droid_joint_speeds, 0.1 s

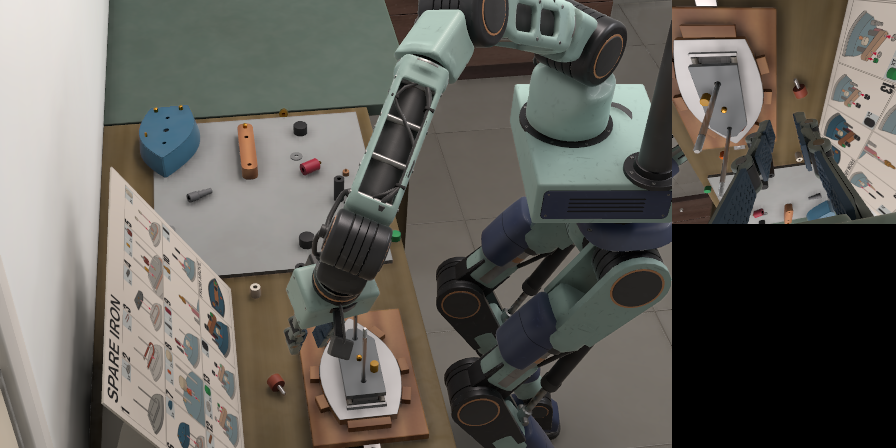R joints -43 54 23 66 -40 78 -39, 443 425 899, 21 -34 -92, 92 39 7, 27. Torso joints 321. Base. Camera 420 1418 1988, -1 -75 -66, -100 1 1

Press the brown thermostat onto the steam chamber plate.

[-0.20, 0.48, -0.17, -0.47, -0.31, 0.16, -0.40, 0.81, 0.000, 0.000, 0.000, 0.00]
